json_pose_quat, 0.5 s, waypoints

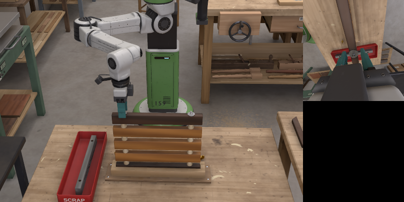R 831 -125 1063, 0 0 -100, 100 0 0, 43. Base. Camera 2206 86 1967, -85 -6 -53, -6 100 -2
{"arm": {"position": [0.831, -0.125, 1.063], "rotation": [0.000, 0.707, 0.707, 0.003], "gripper": 0.043}, "base": [0.000, 0.000, 0.000]}

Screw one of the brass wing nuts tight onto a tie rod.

{"arm": {"position": [0.821, -0.127, 1.102], "rotation": [0.000, 0.709, 0.706, 0.003]}}
